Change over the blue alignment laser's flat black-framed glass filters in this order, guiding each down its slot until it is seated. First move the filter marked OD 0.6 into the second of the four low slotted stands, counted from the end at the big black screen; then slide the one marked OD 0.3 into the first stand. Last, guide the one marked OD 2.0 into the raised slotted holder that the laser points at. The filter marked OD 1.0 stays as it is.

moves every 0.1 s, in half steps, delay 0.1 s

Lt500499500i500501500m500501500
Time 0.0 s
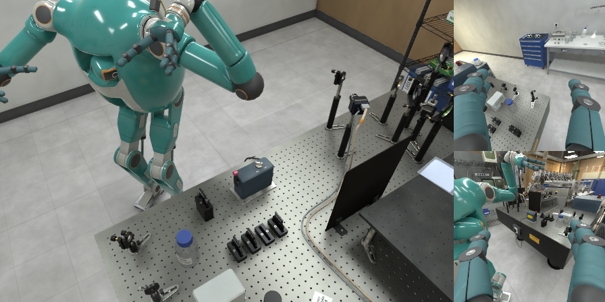C547 R340645461598512481482497402126t500425646i512574647m488574647e272682530 L448609422456530415416521551126t500575645i512426647m488426647e512655464

L509508496t500491500i500509500m500509500
L524518487t500488500i500512500m500512500
L544536477t500489500i500511500m500511500
L561552469t500492500i500511500m500511500
L572564463506492501500t500494500i500511500m500511500
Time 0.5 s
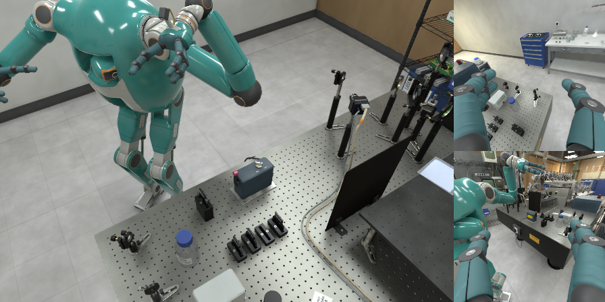C547 R340645461598512481482497402126t500425646i512574647m488574647e272682530 L455614419456530415416521551106t500562646i512439647m488439647e511663466

L574570461515482503500t500494500i500511500m500511500e503556556
L570570463519474502500t500494500i500511500m500511500e517530564
L567568466523470502500t500493500i500511500m500511500
L561564469523470503500t500492500i500511500m500511500
L557562470523470503500t500492500i500511500m500511500
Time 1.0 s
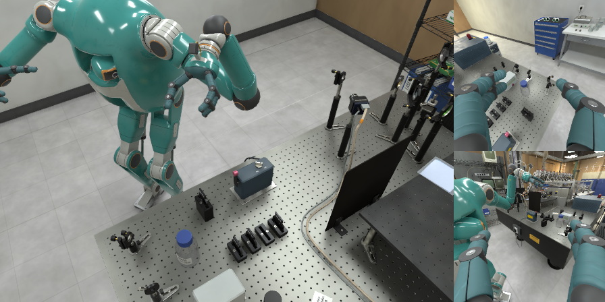C547 R340645461598512481482497402126t500425646i512574647m488574647e272682530 L476635408474544414406511534076t500551646i512458647m488458647e512678480

L551558471525470503500t500491500i500512500m500512500
L547556472525468503500t500491500i500505500m500505500e522478526
L546554474523468503500t500491500i500505500m500505500e524470526
L546554474523470503500t500489500i500503500m500503500e517474515
L544552475523470503500t500497499i500504499m500504499
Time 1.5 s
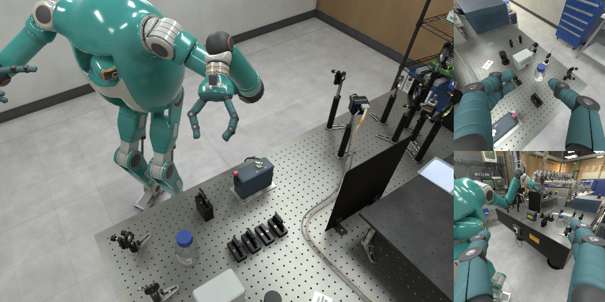C547 R340645461598512481482497402126t500425646i512574647m488574647e272682530 L490651402496562422400503508052t500537646i512468647m488468647e516674486

L543552473525470503500t500487497i500513497m500513497
L544554475525470503500t500496499i500503499m500503499
L544552475523470503500t500487498i500507499m500507499e513464495
L545554472523470503500t500502501i500494501m500494501e516458497
L547556472523470503500
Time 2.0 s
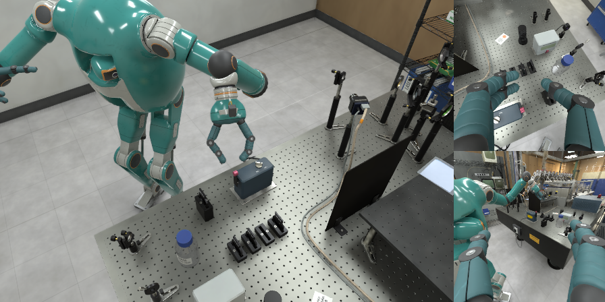C547 R340645461598512481482497402126t500425646i512574647m488574647e272682530 L503666395514578440402501480033t500526644i512476645m488476645e519665484

L547558472523470503500
L551562469525470503500
L556566466523470503500
L560572465523472503500
L562576463521474502500e483492458
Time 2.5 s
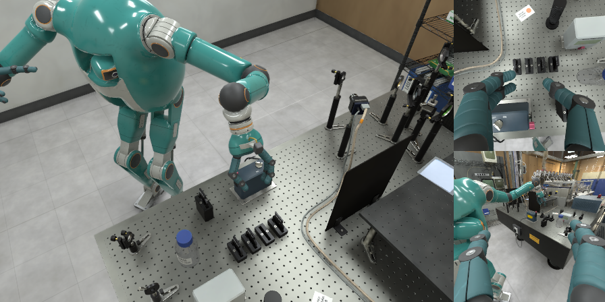C547 R340645461598512481482497402126t500425646i512574647m488574647e272682530 L518684388524590464411506455044t500531645i512470646m488470646e518659476

L562574463517478503500e479500457
L553564469511486502500
L540544478
L522526487
L507510496
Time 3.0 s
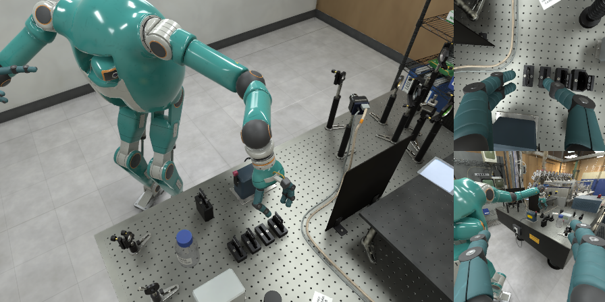C547 R340645461598512481482497402126t500425646i512574647m488574647e272682530 L530698381527593475417510446044t500531645i512470646m488470646e514659469

hold
hold
L500502500t500499500
L502506500t500495500i500504500m500504500
L502512502
L505516503t500495500i500504500m500504500
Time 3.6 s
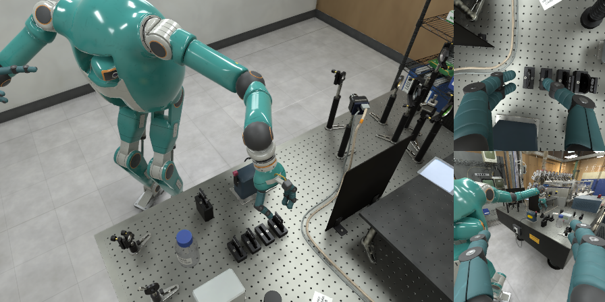C547 R340645461598512481482497402126t500425646i512574647m488574647e272682530 L531699381527593475416509446040t500528645i512472646m488472646e514660469

L505520503500498498500t500496500i500504500m500504500
L505524503t500496500i500504500m500504500
L502530502t500496500i500504500m500504500
L502532500t500496500i500504500m500504500
L500530500t500496500i500504500m500504500
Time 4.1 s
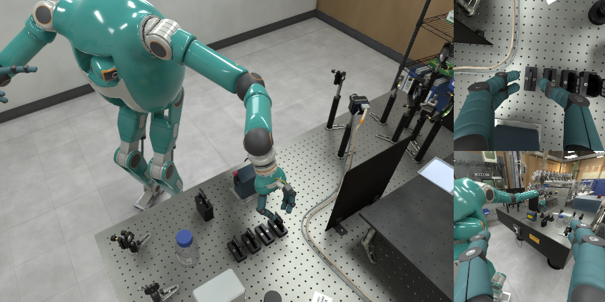C547 R340645461598512481482497402126t500425646i512574647m488574647e272682530 L532706382528593475417510445027t500522645i512478646m488478646e514663470

L500524500t500496500i500504500m500504500
L500518500t500496500i500504500m500504500
L500510500t500496500i500504500m500504500
L500506500t500496500i500504500m500504500
Lt500496500i500504500m500504500
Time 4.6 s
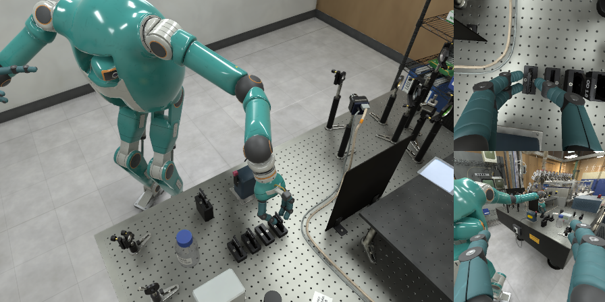C547 R340645461598512481482497402126t500425646i512574647m488574647e272682530 L532711382528593475417510445017t500516645i512483646m488483646e513664471

Lt500496500i500504500m500504500
Lt500496500i500504500m500504500
Lt500496500i500504500m500504500
Lt500496500i500504500m500504500
Lt500496500i500504500m500504500
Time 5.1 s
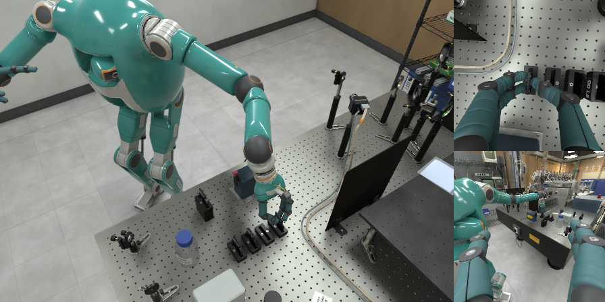C547 R340645461598512481482497402126t500425646i512574647m488574647e272682530 L532711382528593475417510445004t500510645i512489646m488489646e513665471

L500498500t500499500i500499500m500499500
L500486500t500489494i500508496m500508496e498500498
L500472500t500479487i500516492m500516492
L497464496t500473482i500522488m500522488
L490464492t500475484i500522489m500522489
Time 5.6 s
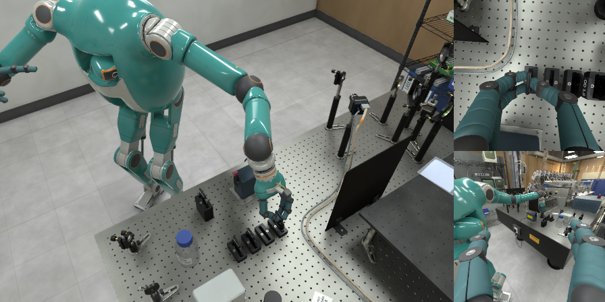C547 R340645461598512481482497402126t500425646i512574647m488574647e272682530 L532707382528593475417510445000t500507644i512490646m488490646e513663470

L474472475
L461486461
L464500462
L474506473
L487506486
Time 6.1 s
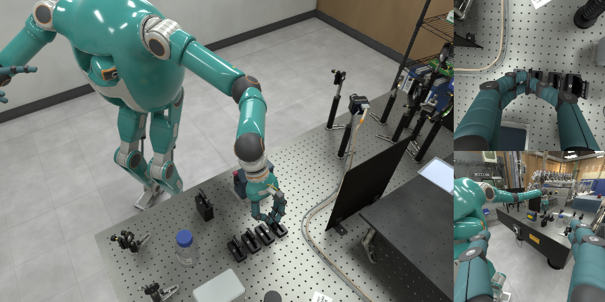C547 R340645461598512481482497402126t500425646i512574647m488574647e272682530 L524703374528593475417510445000t500507644i512491645m488491645e509661462

hold
L500500500
hold
L498502502
L493506507502500500500e499512504
L489510515502500498500
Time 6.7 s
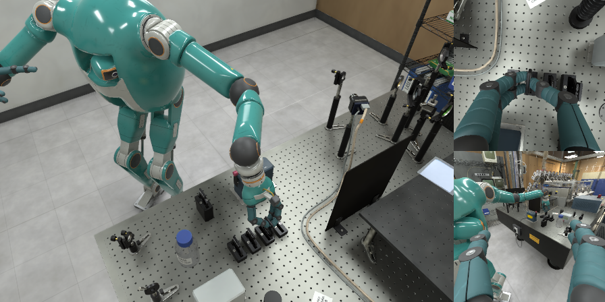C547 R340645461598512481482497402126t500425646i512574647m488574647e272682530 L523704374528593475417510445000t500507644i512491645m488491645e509661462

L490516512
L495518505
L498520500
L500520498
L502518500
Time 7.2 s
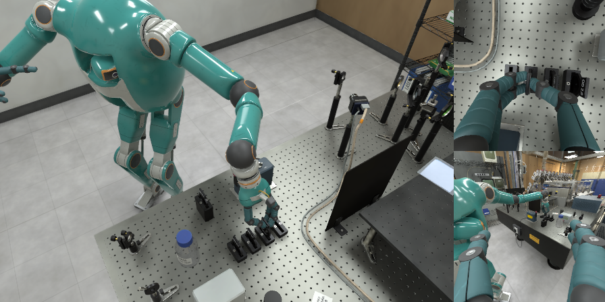C547 R340645461598512481482497402126t500425646i512574647m488574647e272682530 L521708376529593475417511445000t500507644i512491645m488491645e509664464

L500516500
L500514500
L500512500
L500508500
hold
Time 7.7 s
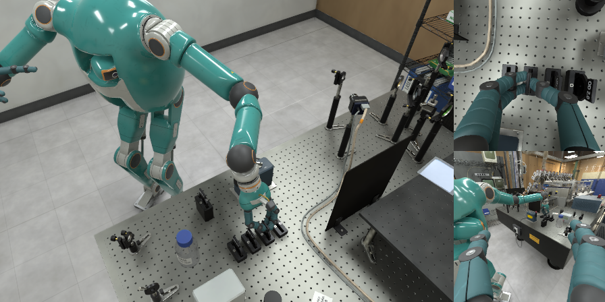C547 R340645461598512481482497402126t500425646i512574647m488574647e272682530 L522712375529592475417511445000t500507644i512491645m488491645e508666464

hold
L500504500t500481489i500517492m500517492
L500500502t500493497i500506498m500506498
Lt500501500i500499500m500499500
Lt500502500i500498500m500498500
Lt500503500i500497500m500497500
Lt500503500i500497500m500497500
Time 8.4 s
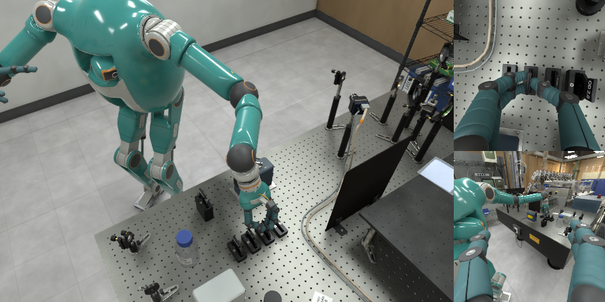C547 R340645461598512481482497402126t500425646i512574647m488574647e272682530 L522712376529592475417511445005t500510644i512488646m488488646e508665464

Li500497500m500497500
Lt500504500
L500496500t500507500i500496500m500496500
L500480500t500512501i500491501m500491501
L496464501t500510501
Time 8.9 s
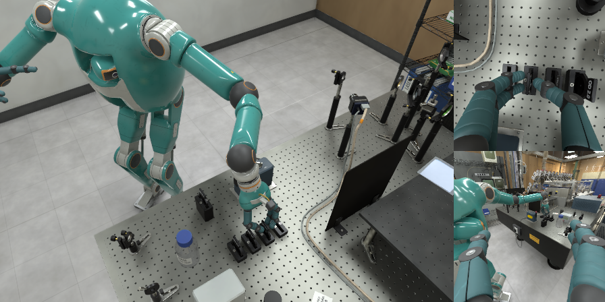C547 R340645461598512481482497402126t500425646i512574647m488574647e272682530 L522710376529593476417511445019t500518645i512482646m488482646e509665464

L483448507
L467440517502500500500i500497500m500497500e507484503
L445446530e508492509
L426458539t500501500
L417470543500500502500e513486514
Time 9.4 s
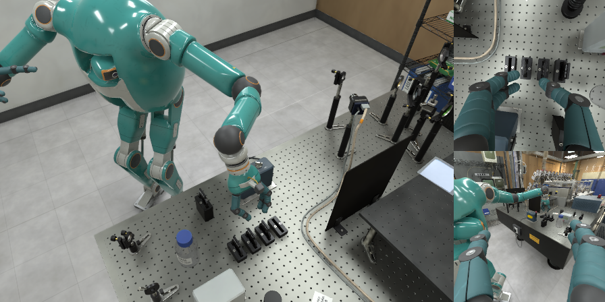C547 R340645461598512481482497402126t500425646i512574647m488574647e272682530 L510697381529593476417512445031t500525645i512476647m488476647e511661465

L411476544e516466511
L409484547e518448507
L409490547502502502500e514434499
L413494544e507446494
L424496538e500458490
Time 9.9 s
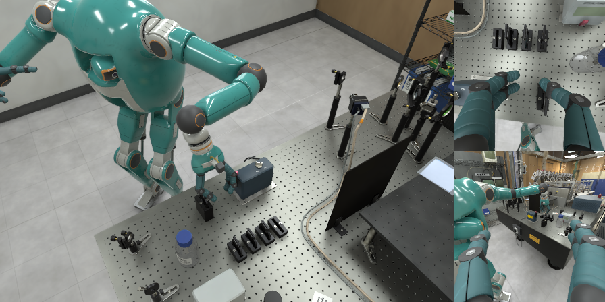C547 R340645461598512481482497402126t500425646i512574647m488574647e272682530 L487692393528593475416511446032t500525645i512476647m488476647e514649466

L443498530e498462490
L463500520e496474491
L482500510
hold
hold
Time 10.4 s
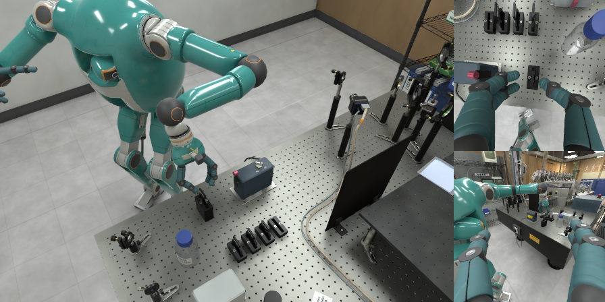C547 R340645461598512481482497402126t500425646i512574647m488574647e272682530 L477692397528593475416511446032t500525645i512476647m488476647e514643464

hold
L499510496t500495500i500505500m500505500
L496520493498498502500
L497528495t500495500i500505500m500505500
L499530496t500495500i500505500m500505500
L500528498t500495500i500505500m500505500
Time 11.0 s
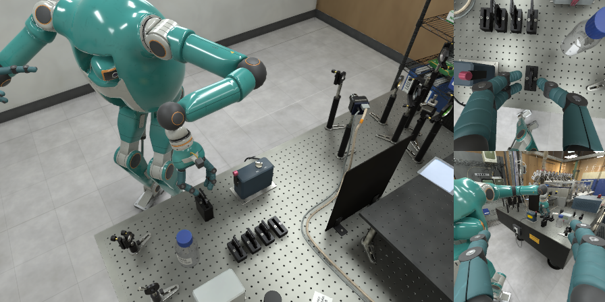C547 R340645461598512481482497402126t500425646i512574647m488574647e272682530 L477696396527593475417509445021t500520645i512481647m488481647e514646464

L500522498t500495500i500505500m500505500
L500514498t500495500i500505500m500505500
L500506500t500495500i500505500m500505500
Lt500495500i500505500m500505500
Lt500495500i500505500m500505500
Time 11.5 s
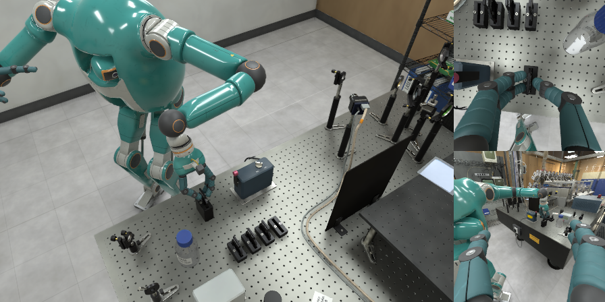C547 R340645461598512481482497402126t500425646i512574647m488574647e272682530 L477700396527593475417509445006t500512645i512489647m488489647e513647464

Lt500495500i500505500m500505500
L500502500t500499499i500501499m500501499
L500502500t500489494i500509495m500509495
Lt500478487i500517491m500517491
L500498500t500472482i500522488m500523488
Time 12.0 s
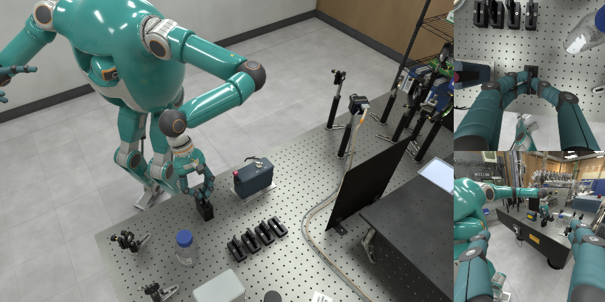C547 R340645461598512481482497402126t500425646i512574647m488574647e272682530 L477701396527593475417509445000t500509645i512492646m488492646e513647464

L500482500m500522489
L502468500
L510464498t500474484
L522466498
L549472492
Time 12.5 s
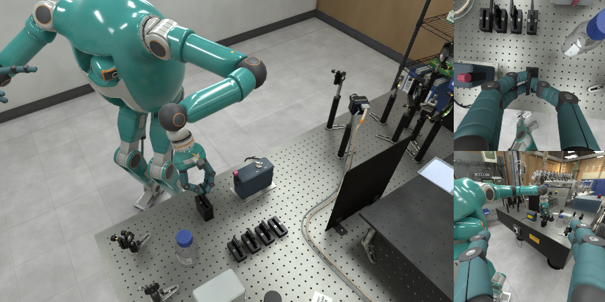C547 R340645461598512481482497402126t500425646i512574647m488574647e272682530 L479693396527593475417509445000t500508644i512492646m488492646e514644465

L576478485
L596486479
L601494476
L605502473
L606508470e507514517
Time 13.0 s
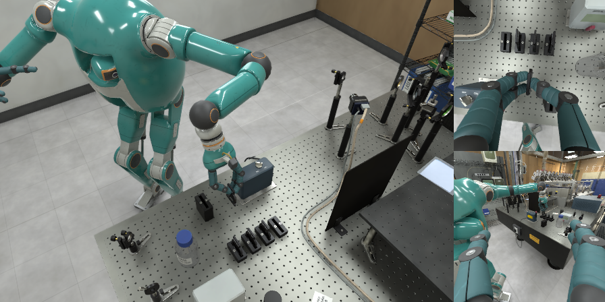C547 R340645461598512481482497402126t500425646i512574647m488574647e272682530 L504690390526593475417509445000t500508644i512492646m488492646e518645472

L601520465e502514508
L594530463e495514495
L586540460498500498500
L574550463
L553542469
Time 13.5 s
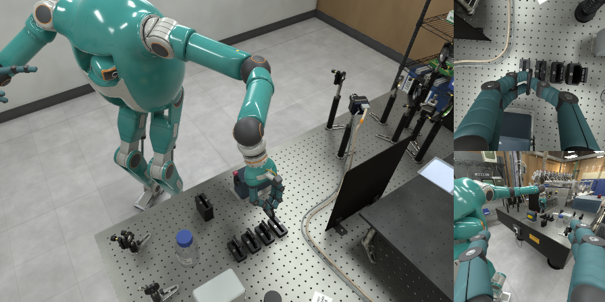C547 R340645461598512481482497402126t500425646i512574647m488574647e272682530 L529699381527593475417509445000t500508644i512492646m488492646e517649470

L532530477
L514516489
L504506497
hold
hold
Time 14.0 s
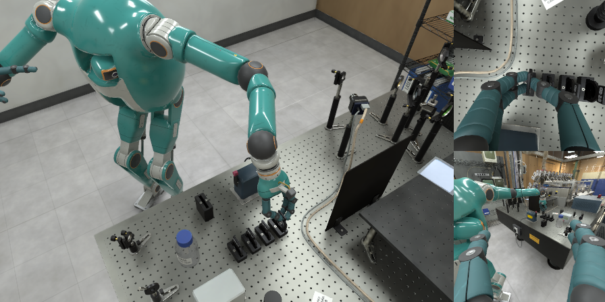C547 R340645461598512481482497402126t500425646i512574647m488574647e272682530 L533704379527593475417509445000t500508644i512492646m488492646e515650468

L496506511502500498500
L492510522504502497500
L493514518504502497500
L497516507
L500520500
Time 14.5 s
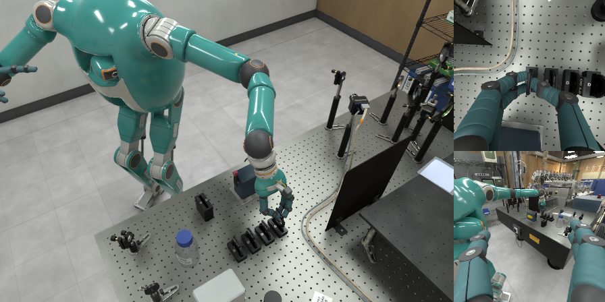C547 R340645461598512481482497402126t500425646i512574647m488574647e272682530 L532706382529593476416512446000t500508644i512492646m488492646e516650470

L500518500
L500518500
L500518500
L500516500
L500512500
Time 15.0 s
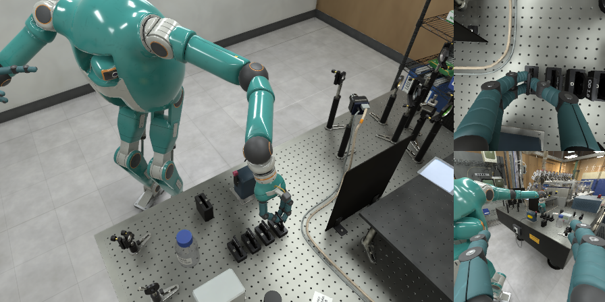C547 R340645461598512481482497402126t500425646i512574647m488574647e272682530 L532711382529593476416512447000t500508644i512492646m488492646e516653470

hold
L500506500
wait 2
L500502502t500480489i500517492m500517492
L500500502t500493497i500506498m500506498
L500500500t500501500i500499500m500499500
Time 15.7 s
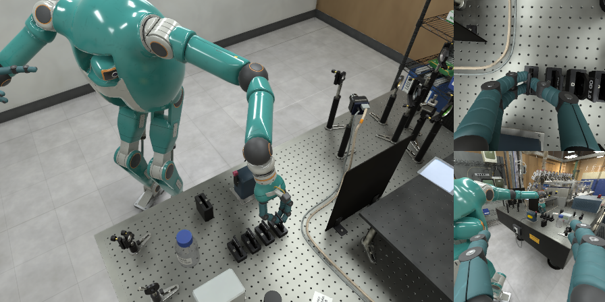C547 R340645461598512481482497402126t500425646i512574647m488574647e272682530 L532711382529593476416512447000t500508644i512492646m488492646e516653470

Lt500502500i500498500m500498500
Lt500503500i500497500m500497500
Lt500503500i500496500m500496500
Lt500505500i500495500m500495500
hold
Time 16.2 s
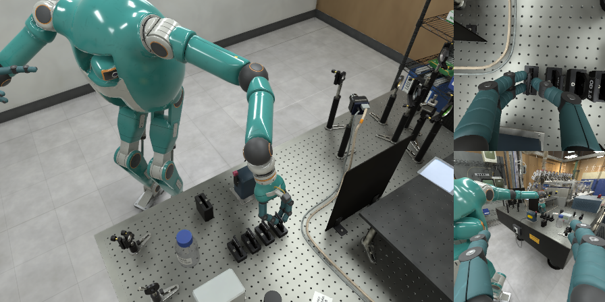C547 R340645461598512481482497402126t500425646i512574647m488574647e272682530 L532711382529593476416512446010t500513645i512487646m488487646e516653470

Lt500503500
L500488500t500510500i500491500m500491500
L500472500t500509501
L491458496m500493500
L480454490e495488487
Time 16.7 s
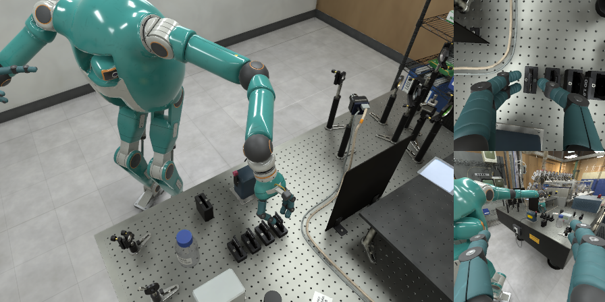C547 R340645461598512481482497402126t500425646i512574647m488574647e272682530 L532707382529593476416512446028t500523645i512478646m488478646e516651470

L458462476e486492472
L435474462t500501500e475496458
L421484455498498502500
L419492451
L421504453498500502500
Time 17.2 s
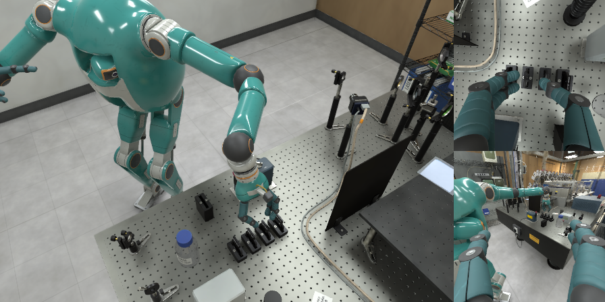C547 R340645461598512481482497402126t500425646i512574647m488574647e272682530 L515700372528593476417511446032t500525646i512476646m488476646e509650459

L428506457
L442510467498500500500
L463508477
L482506489
L493502497
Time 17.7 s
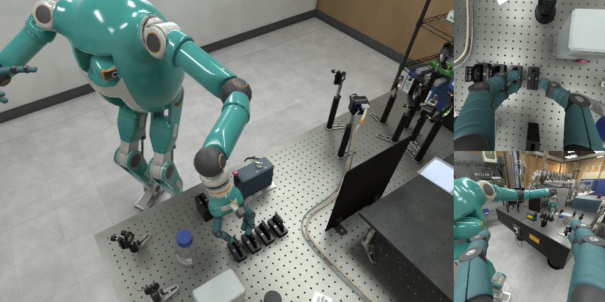C547 R340645461598512481482497402126t500425646i512574647m488574647e272682530 L502702364528593475417510446032t500525646i512476646m488476646e502654451

hold
hold
L500510498t500495500i500504500m500505500
L502520498500500502500
L502530498t500495500i500504500m500505500
L500534500t500495500i500504500m500505500e496522503
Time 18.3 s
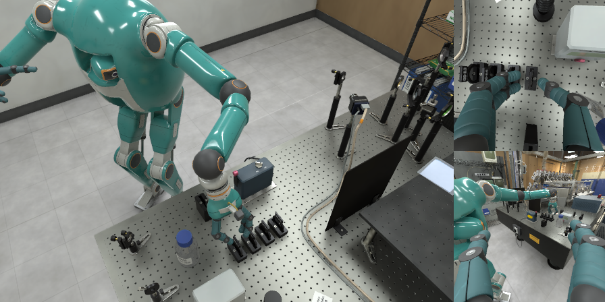C547 R340645461598512481482497402126t500425646i512574647m488574647e272682530 L502705363527593475417510446024t500521646i512480646m488480646e501655451

L500532500t500495500i500504500m500505500
L500524500t500495500i500504500m500505500
L500512500t500495500i500504500m500505500
L500508500t500495500i500504500m500505500
Lt500495500i500504500m500505500
